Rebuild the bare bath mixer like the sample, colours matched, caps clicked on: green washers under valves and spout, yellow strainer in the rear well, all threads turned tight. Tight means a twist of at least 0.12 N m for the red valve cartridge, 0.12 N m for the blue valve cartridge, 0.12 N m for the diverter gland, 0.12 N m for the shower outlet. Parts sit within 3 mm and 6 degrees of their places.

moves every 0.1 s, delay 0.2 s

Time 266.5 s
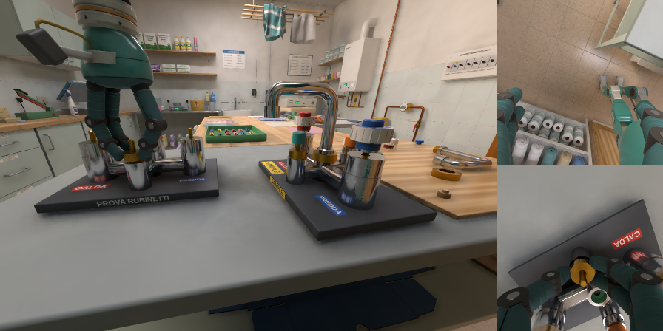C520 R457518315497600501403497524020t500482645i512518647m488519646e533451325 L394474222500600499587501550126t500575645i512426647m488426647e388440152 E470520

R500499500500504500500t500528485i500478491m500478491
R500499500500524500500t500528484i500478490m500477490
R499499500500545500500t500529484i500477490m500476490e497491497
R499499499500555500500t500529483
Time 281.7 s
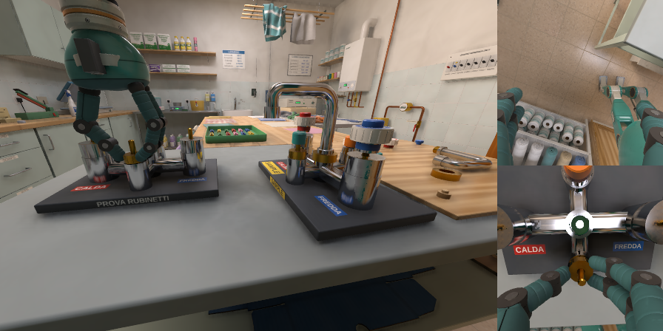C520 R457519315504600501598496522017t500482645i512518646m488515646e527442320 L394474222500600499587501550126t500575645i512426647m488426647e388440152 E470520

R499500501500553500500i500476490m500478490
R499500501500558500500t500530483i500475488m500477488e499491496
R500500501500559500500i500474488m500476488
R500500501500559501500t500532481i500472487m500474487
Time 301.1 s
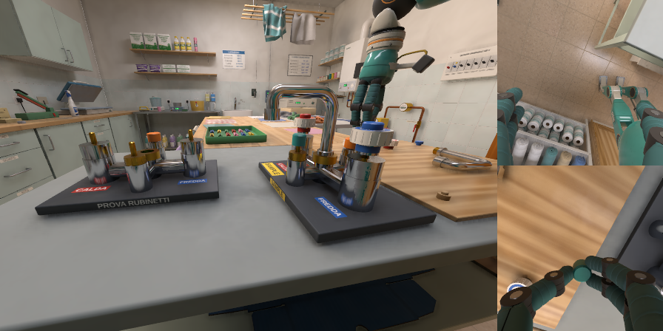C520 R566512354498600499422498437011t500485645i512514647m488514647e616445298 L394475222500600499587501550126t500575645i512426647m488426647e389440152 E470520

R447472483e474489520
R445476483e470489521
R444488483500499500500
R442498482
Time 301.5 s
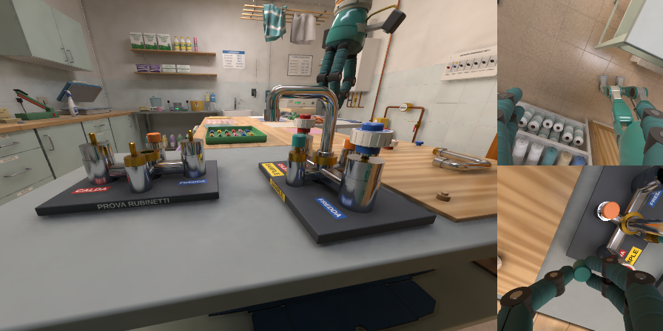C520 R543499346498600498423497437011t500485645i512514647m488514647e607442306 L394475222500600499587501550126t500575645i512426647m488426647e389440152 E470520

R441506481499499501500
R441509482499499501500
R441510482e451496518
R441511482e449497515
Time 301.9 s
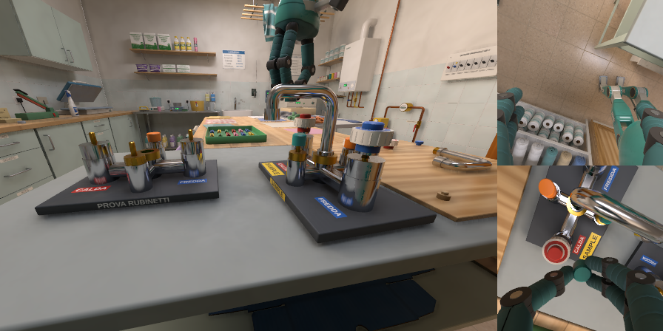C520 R521496340499600498423498436011t500485645i512514647m488514647e590439316 L394475222500600499587501550126t500575645i512426647m488426647e389440152 E470520

R441511482500499501500e447498511
R442511481
R442510481
R443510482500499500500
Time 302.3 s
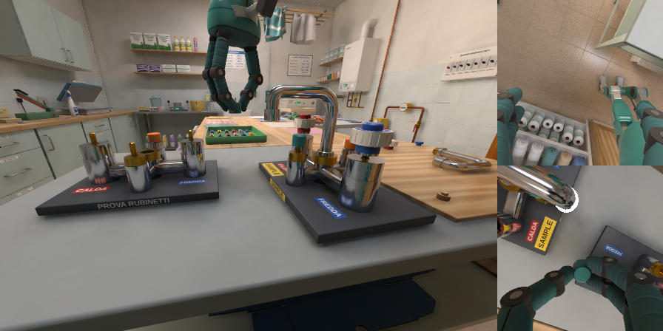C520 R492502331498600498424497435011t500485645i512514647m488514647e567438323 L394475222500600499587501550126t500575645i512426647m488426647e389440152 E470520

R446510484
R452509485
R462507488
R473505491500499501500
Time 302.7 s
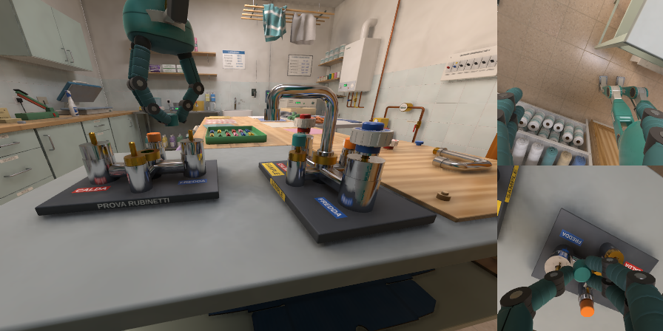C520 R467506323499600498425498434011t500485645i512514647m488514647e542440324 L394475222500600499587501550126t500575645i512426647m488426647e389440152 E470520

R486502495
hold
R500500501
hold
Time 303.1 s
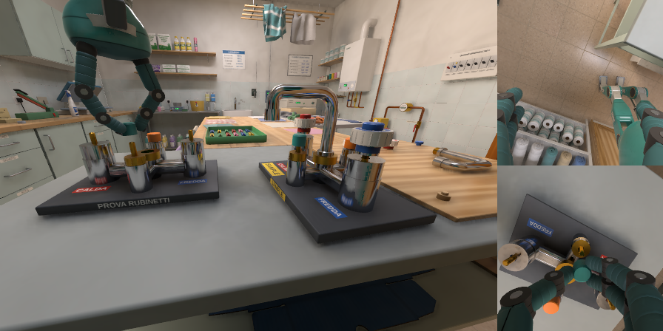C520 R455508319499600498426497433011t500485645i512514647m488514647e530443321 L394475222500600499587501550126t500575645i512426647m488426647e389440152 E470520

R501500500
R504502495499500502500
R508503492499500503500
R508504493
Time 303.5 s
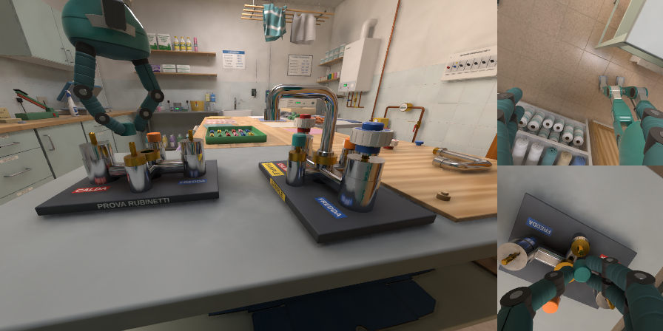C520 R455508319498600498426497433011t500485645i512514647m488514647e530443321 L394475222500600499587501550126t500575645i512426647m488426647e389440152 E470520

R504503496
R501504499
R500504500
R500505500
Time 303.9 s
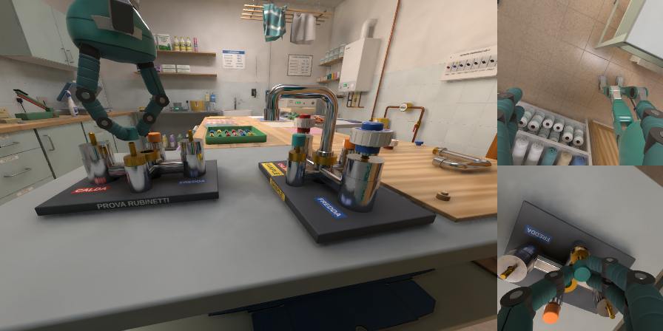C520 R457510316495600497426494433011t500485645i512514647m488514647e534443323 L394475222500600499587501550126t500575645i512426647m488426647e389440152 E470520

R500506500t500514494i500487494m500488495
R500506500
hold
R500501500
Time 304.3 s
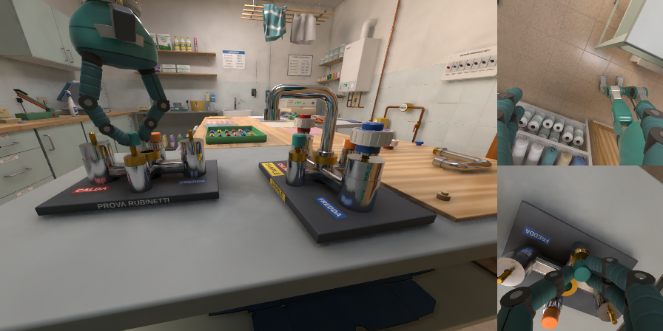C520 R457512316496600497426495433011t500485645i512514647m488514647e534444323 L394475222500600499587501550126t500575645i512426647m488426647e389440152 E470520

hold
hold
Rt500507498i500493498m500494498
Rt500499500i500499500m500499500
Rt500499500i500502500m500502500
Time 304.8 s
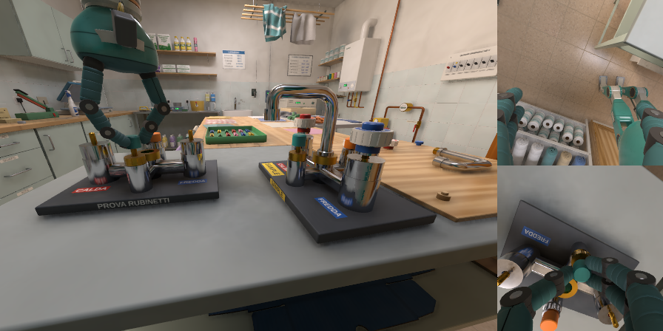C520 R457513316496600497426495433012t500485645i512513646m488513647e534444323 L394475222500600499587501550126t500575645i512426647m488426647e389440152 E470520

Rt500498500i500503500m500503500
Rt500497500i500504500m500504500
Rt500495500i500505500m500505500
Rt500497500
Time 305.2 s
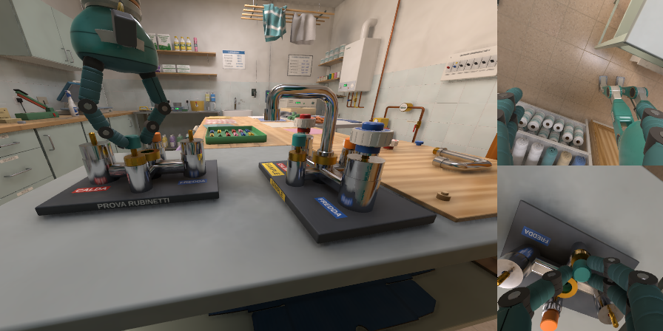C520 R457513316496600497426495433017t500482646i512516647m488516647e534444323 L394475222500600499587501550126t500575645i512426647m488426647e389440152 E470520

hold
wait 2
R500497500
R500491500
R499488499500500499500
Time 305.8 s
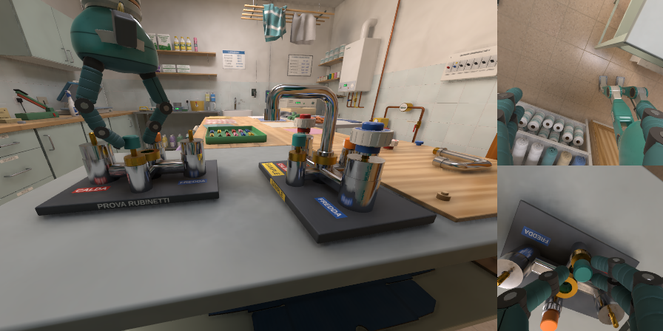C520 R457513316496600497426495433025t500479646i512520647m488520647e534444323 L394475222500600499587501550126t500575645i512426647m488426647e389440152 E470520

R498489498501500498500
R495493495501500498500
R491497492
R491500492
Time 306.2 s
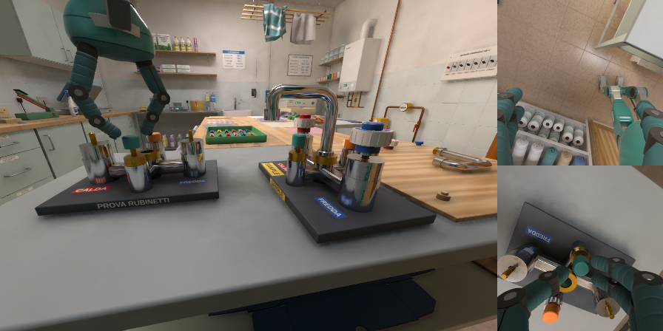C520 R457509316497600497426496433025t500479646i512520647m488520647e533442322 L394475222500600499587501550126t500575645i512426647m488426647e389440152 E470520

R493501493
R495500495
hold
hold
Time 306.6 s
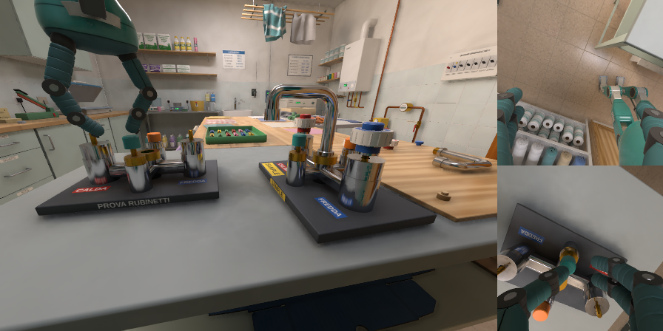C520 R454508313498600498426497433025t500479646i512520647m488520647e529442321 L394475222500600499587501550126t500575645i512426647m488426647e389440152 E470520

hold
R500504500
R500507500
R500508500
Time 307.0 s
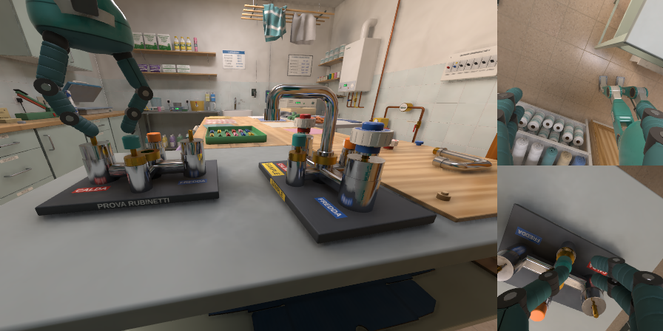C520 R453508312498600498426497433025t500479646i512520647m488520647e528442320 L394475222500600499587501550126t500575645i512426647m488426647e389440152 E470520

R500511500t500499500
R500514500
R500516500t500496502
hold
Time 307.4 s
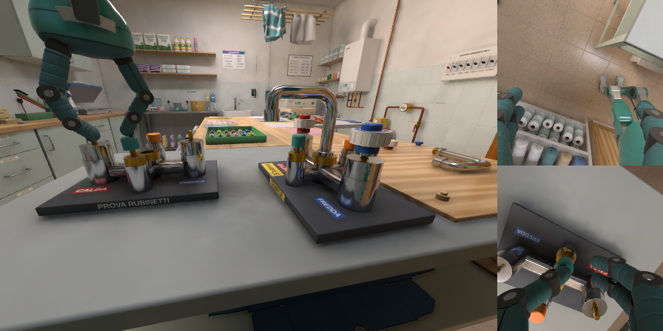C520 R453509312498600499425497433022t500481644i512520647m488520647e528442320 L394475222500600499587501550126t500575645i512426647m488426647e388440152 E470520

R500513500t500494503
R500509500t500493504
R500504499t500492504
R500498500t500492504
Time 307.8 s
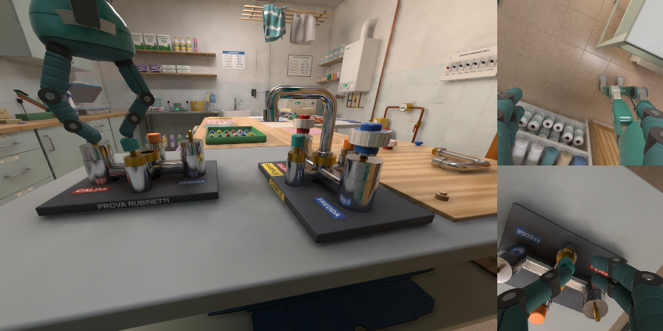C520 R453510312498600499425498433022t500482643i512520647m488520647e528443321 L394476222500600499587501550126t500575645i512426647m488426647e388440152 E470520

R500494500
R500495500
R500497500t500501500
Rt500503499
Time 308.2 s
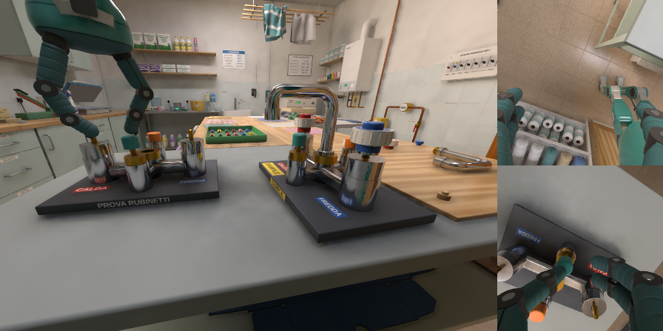C520 R453508312498600498425497433029t500475647i512520647m488520647e528442320 L394475222500600499587501550126t500575645i512426647m488426647e389440152 E470520

Rt500504499
R502499501t500499499i500503500m500503500e500496499
R509495502i500504500m500504500
R518490504
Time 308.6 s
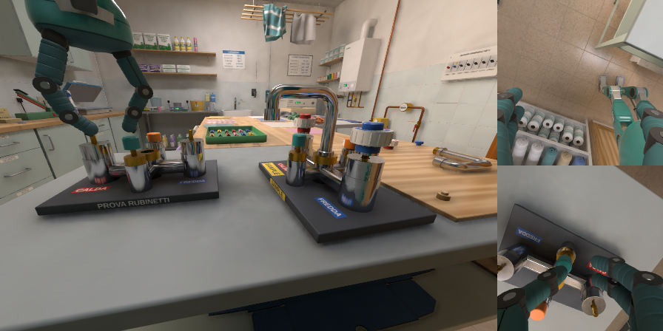C520 R453508312498600498426497433026t500477646i512521647m488521647e528442320 L394475222500600499587501550126t500575645i512426647m488426647e389440152 E470520

R529486507500501500500
R539482509500503500500
R548479511500504500500
R554478512500505499500
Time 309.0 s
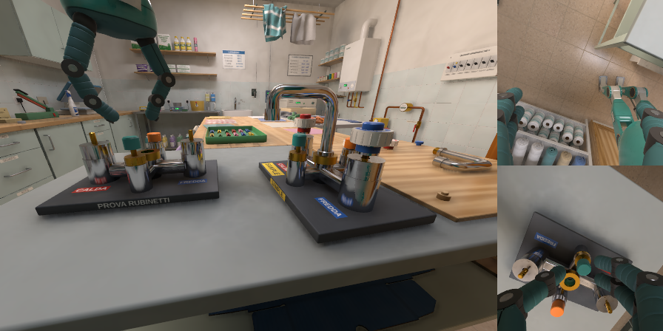C520 R461504314498600498425497434032t500475646i512524647m488524647e536438322 L394475222500600499587501550126t500575645i512426647m488426647e389440152 E470520

R556478513500505499500
R556479513500505500500
R557479513500505499500
R557479513500505499500e554495485
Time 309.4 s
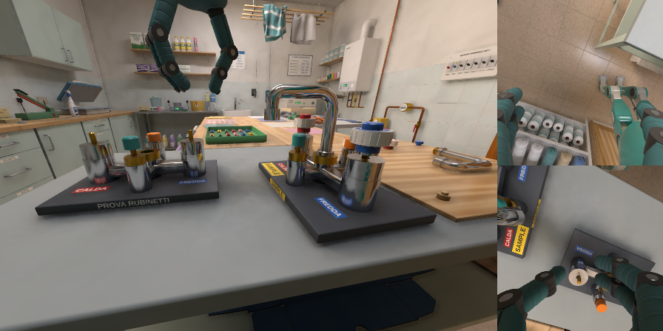C520 R486493320497600498420497440033t500475646i512524647m488524647e560434322 L394475222500600499587501550126t500575645i512426647m488426647e389440152 E470520

R557481513499505499500
R558485513499505499500
R559491513500505499500
R560498514500506499500
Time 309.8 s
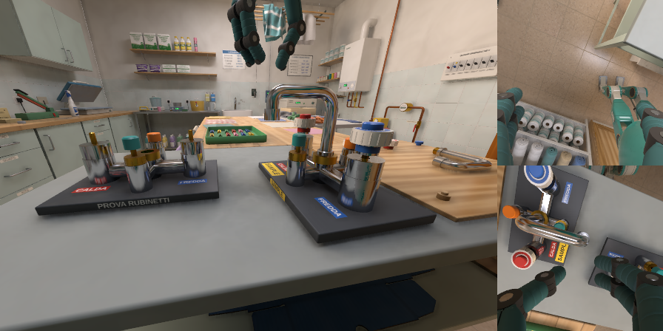C520 R512484325497600498416497446033t500475646i512524647m488524647e584433316 L394475222500600499587501550126t500575645i512426647m488426647e389440152 E470520

R560505514500506499500
R560510514500505499500
R559515514500505500500
R558518513500505500500
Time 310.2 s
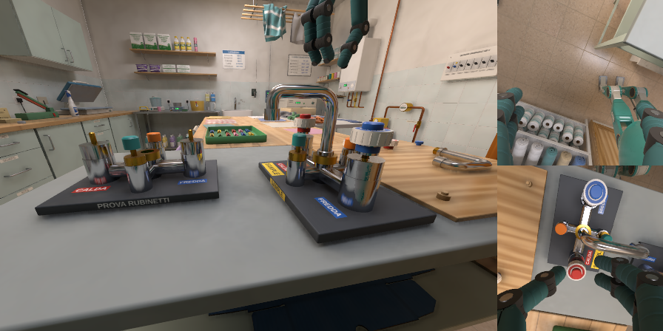C520 R535483330497600498412497453033t500475646i512524647m488524647e605438306 L394475222500600499587501550126t500575645i512426647m488426647e389440152 E470520

R557520513501505499500
R557520513501505499500
R557520513500505499500e520511472
R558520513500506499500e516512476
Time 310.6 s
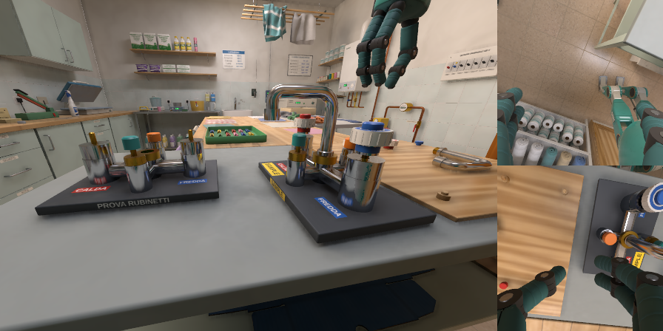C520 R563492337497600499408497460033t500475646i512524647m488524647e620444292 L394475222500600499587501550126t500575645i512426647m488426647e389440152 E470520

R557520513500505500500
R557520513501505500500
R557520513504505500500
R557520512507505501500e510508477
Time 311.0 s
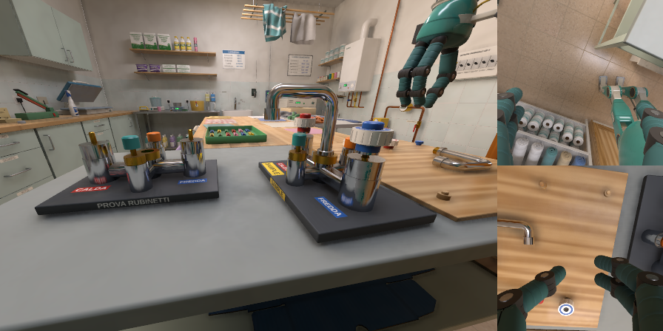C520 R589501342496600499405496468033t500475646i512524647m488524647e628448280 L394475222500600499587501550126t500575645i512426647m488426647e389440152 E470520

R558520512508505502500e509510478
R557520512508505502500e507508482
R555519511508506502500e505507486
R551518510509505502500e504507490
